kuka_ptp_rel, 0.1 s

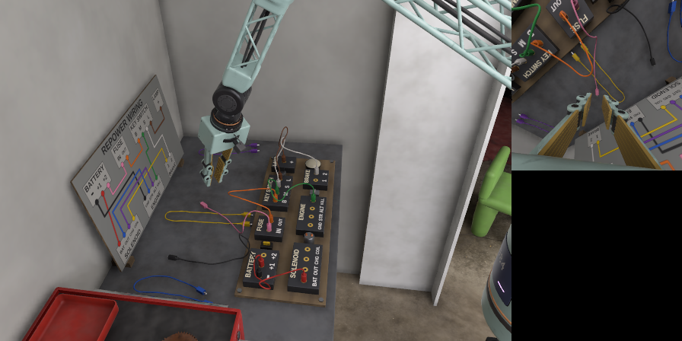R joints 19 57 97 -14 8 -140, 902 -314 161, 30 -14 -94, 70 70 12, 29. Torso joints 332. Base. Camera 528 738 1027, 17 -77 -61, -98 -18 -6

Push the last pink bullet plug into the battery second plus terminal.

PTP_REL {A1 -0.03, A2 2.16, A3 -2.16, A4 1.01, A5 0.89, A6 -5.03}
